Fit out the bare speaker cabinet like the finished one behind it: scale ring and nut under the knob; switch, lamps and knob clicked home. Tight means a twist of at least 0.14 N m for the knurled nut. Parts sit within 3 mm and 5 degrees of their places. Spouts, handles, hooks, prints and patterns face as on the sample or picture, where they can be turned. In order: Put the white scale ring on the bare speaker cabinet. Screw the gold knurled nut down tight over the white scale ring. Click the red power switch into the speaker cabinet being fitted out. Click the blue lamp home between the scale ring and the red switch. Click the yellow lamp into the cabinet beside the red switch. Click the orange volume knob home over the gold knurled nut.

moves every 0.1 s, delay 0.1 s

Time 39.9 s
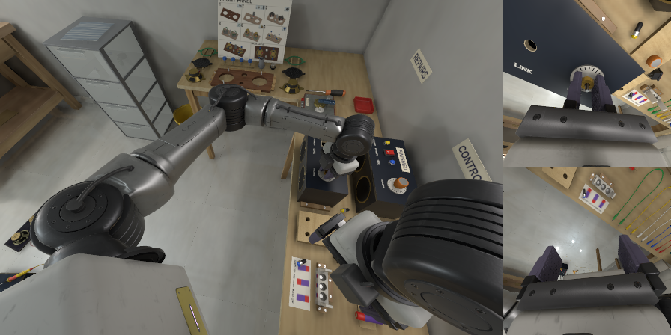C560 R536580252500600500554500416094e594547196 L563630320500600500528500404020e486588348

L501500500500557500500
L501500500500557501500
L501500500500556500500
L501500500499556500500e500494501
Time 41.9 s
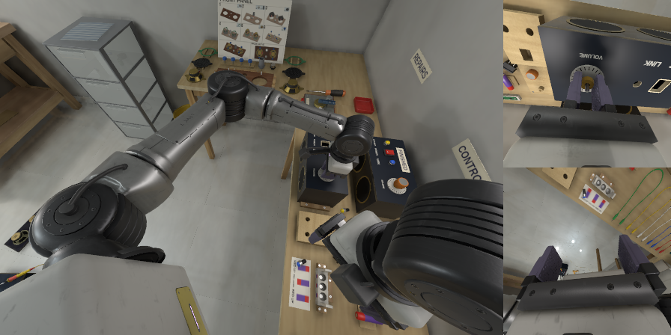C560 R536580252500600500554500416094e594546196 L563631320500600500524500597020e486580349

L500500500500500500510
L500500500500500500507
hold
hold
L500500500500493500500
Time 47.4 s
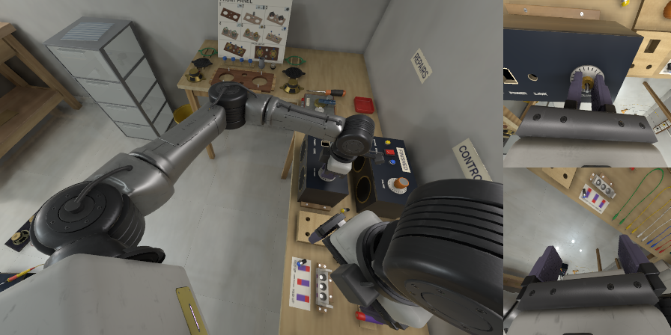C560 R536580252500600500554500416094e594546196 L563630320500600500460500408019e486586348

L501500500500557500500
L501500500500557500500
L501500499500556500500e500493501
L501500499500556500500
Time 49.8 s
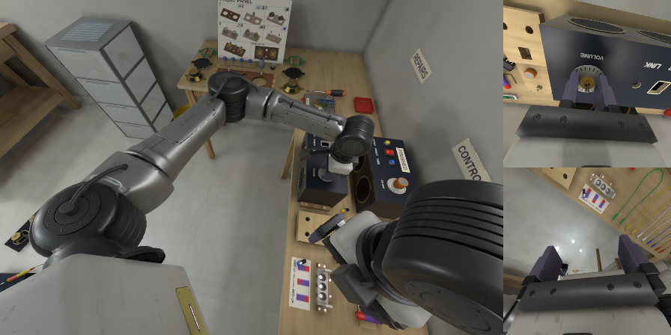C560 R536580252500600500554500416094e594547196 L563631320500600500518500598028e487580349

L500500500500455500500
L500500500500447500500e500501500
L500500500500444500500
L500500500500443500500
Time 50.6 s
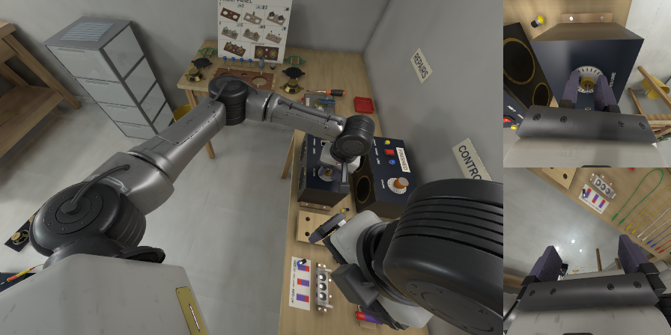C560 R536580252500600500554500416094e594546196 L563631320500600500404500528028e487583349

L500500500500443500500
L500500500500443499500e499503500
L500500500500443500500
L500500500500444500500
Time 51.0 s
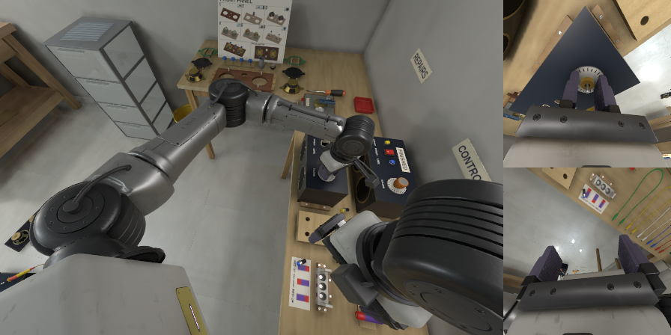C560 R536580252500600500554500416094e594547196 L563631320500600501414500449028e487584349

L500500500500443500500e499503500
L499500500500443500500
L500500500500443500500
L500500500500443500500
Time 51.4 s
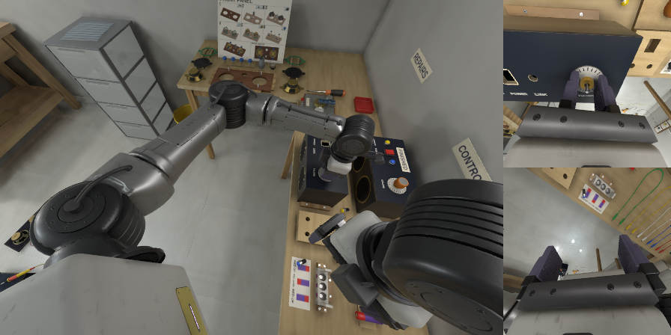C560 R536580252500600500554500416094e594546196 L563631320499600500478500402028e486585348

L500500500500444500500
L500500500500443500500e499502500
L500500500500443500500
L500500500501443500500
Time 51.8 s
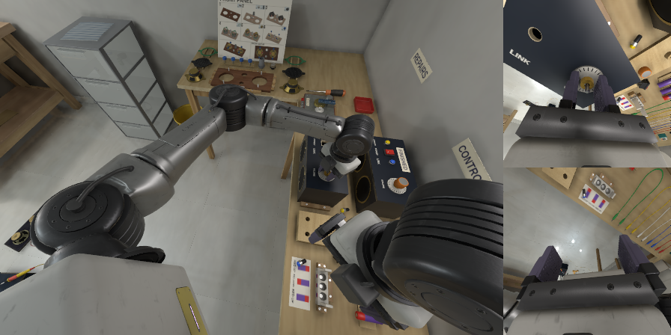C560 R536580252500600500554500416094e594546196 L563631320499600500556500417028e486588348

L500501499500444500500
L500500499500443500500
L500500500500443500500e500504499
L500500500500446500500
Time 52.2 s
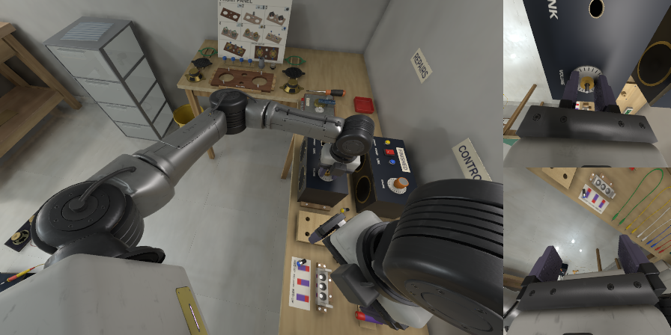C560 R536580252500600500554500416094e594546196 L563631320500600500599500484028e486591348

L500500500501450500500
L500500499501463500500
L500500499500481499500
hold
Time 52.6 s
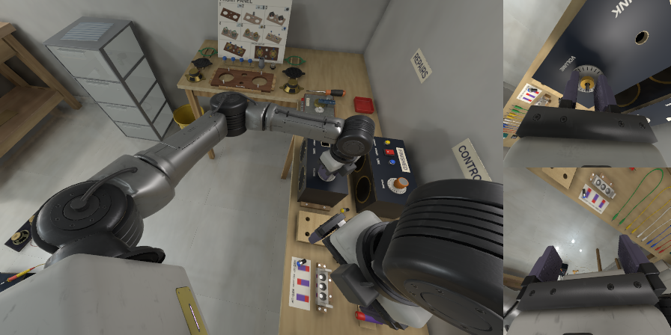C560 R536580252500600500554500416094e594546196 L563631320500600500590500544028e486592347

L500500501500500500500
hold
hold
hold
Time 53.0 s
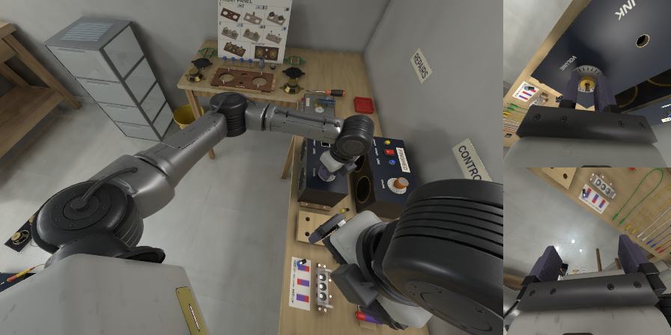C560 R536580252500600500554500416094e594546196 L563631320500600500589500545028e486593347

L500500500500500500473
hold
L500500500
hold
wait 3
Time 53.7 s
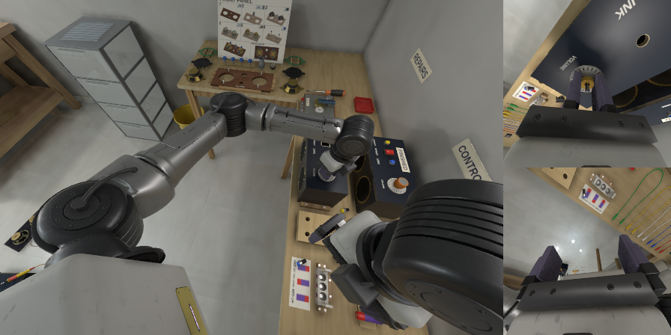C560 R536580252500600500554500416094e594546196 L563631320500600500589500545020e486593347

hold
L500500500500502500500
L500500500500512500500
L500500500500525500500
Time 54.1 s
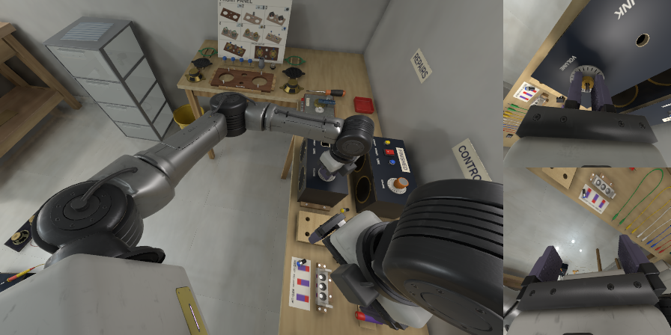C560 R536580252500600500554500416094e594546196 L563631320500600500590500543019e486593347

L500500500500541500500e500493502
L500500500500554500500
L500500500500560501500
L500500500500560501500
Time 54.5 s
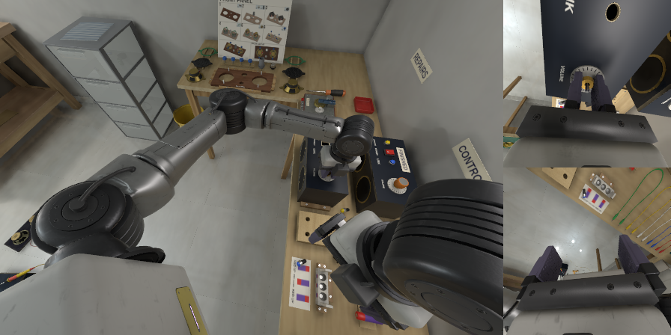C560 R536580252500600500554500416094e594546196 L563631320500600500598500481019e486590348

L500500500500560501500e499492502
L500500500500561500500
L500500500500561500500
L500500500500560501500
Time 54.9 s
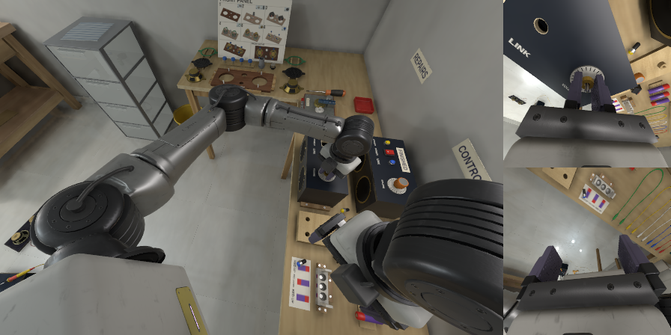C560 R536580252500600500554500416094e594546196 L563631320500600500549500413019e486588348

L501500500500561501500
L501500500500561500500e501492501
L501500500500560500500
L501500500500560500500
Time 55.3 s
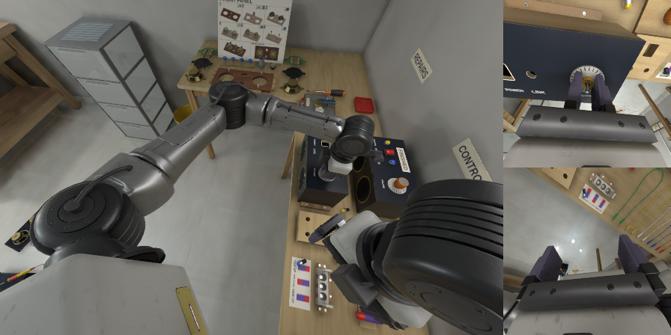C560 R536580252500600500554500416094e594547196 L563631320499600500465500406019e486586348

L501500500500561500500
L501500500500561500500
L501500499500561500500e500494501
L501500499500561501500
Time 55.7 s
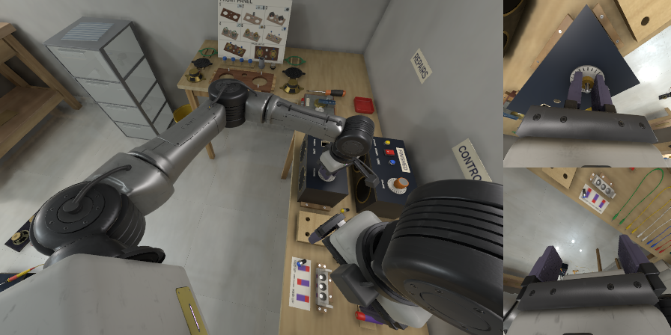C560 R536580252500600500554500416094e594547196 L563631321500600501406500466019e486584349

L501500499500561501500
L501500499500561501500
L500500499500560500500e499496501
L500500499500559500500
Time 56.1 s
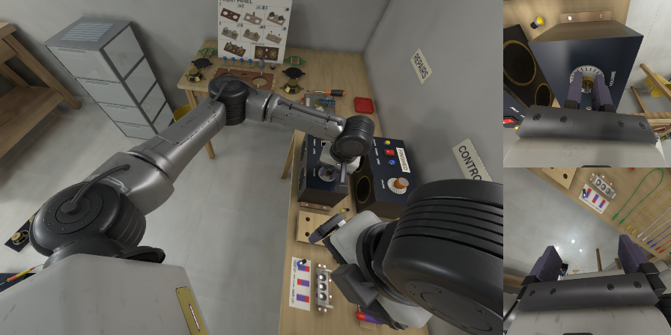C560 R536580252500600500554500416094e594547196 L563631321500600501413500550019e487583349

L500500499500554501500
L500500499500546501500
L500500499500537500500e502494500
L500500499499529500500
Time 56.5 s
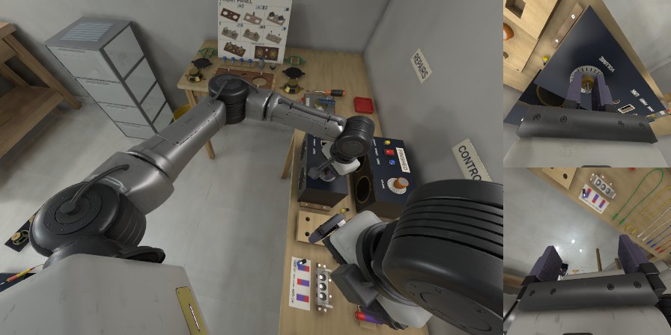C560 R536580252500600500554500416094e594547196 L563631320500600501467499594020e487582349

L500500500499517500500
L501500500500507500500
hold
hold
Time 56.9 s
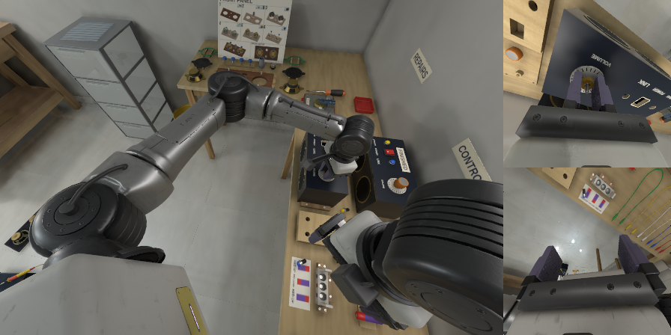C560 R536580252500600500554500416094e594546196 L563631320500600500486500599020e487580349

L501500500500500500515
hold
hold
hold
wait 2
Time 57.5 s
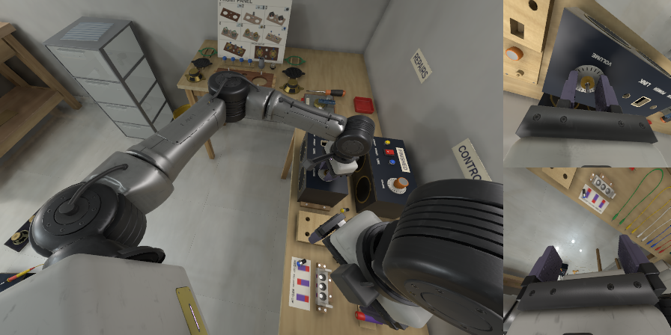C560 R536580252500600500554500416094e594546196 L563631320500600500487500599035e487580349

L499497500
L499492500
L500480500
L500467500
